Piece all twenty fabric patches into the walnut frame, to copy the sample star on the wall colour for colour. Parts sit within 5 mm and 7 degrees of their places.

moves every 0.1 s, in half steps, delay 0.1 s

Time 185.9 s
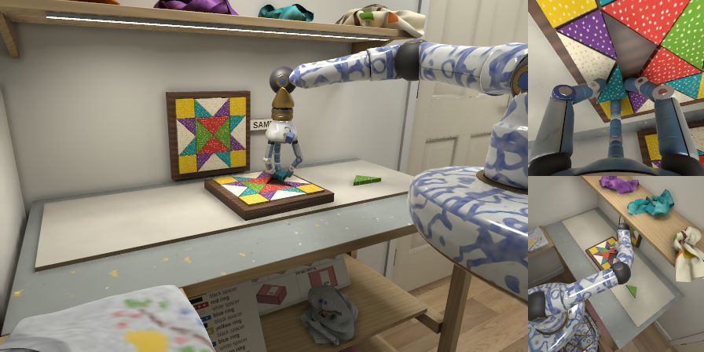C517 R513575492500600500405500531032t500475647i520511646m480511646e592498475

Rt500492500i508505500m492505500
Rt500492500i509506500m492505500
Rm494505500
Rm497503500
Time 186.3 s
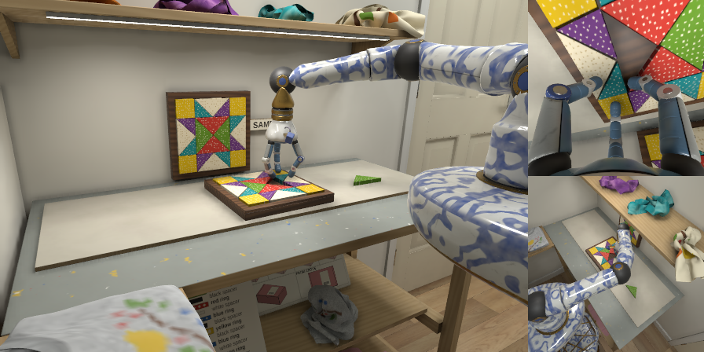C517 R513575492500600500405500531047t500467647i527515646m473515646e592498475

Ri501501500
hold
R512494502500502500500
R530484507500510500500
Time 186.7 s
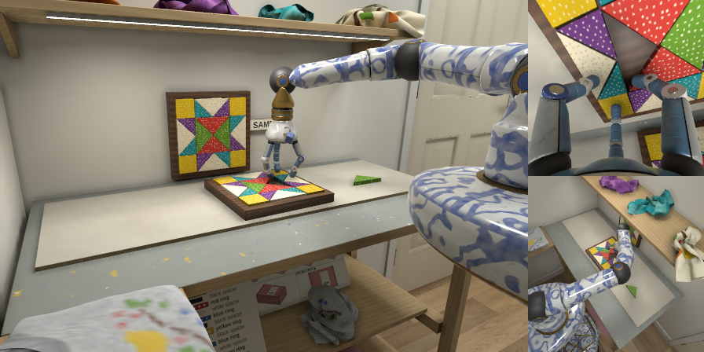C517 R513575492500600500405500531054t500465647i530517647m470517646e592498475

R554482513500518500500e554486511
R576490520500528500500e574488514
R595496524498534500500e588486512
R607500526498538500500e596488508
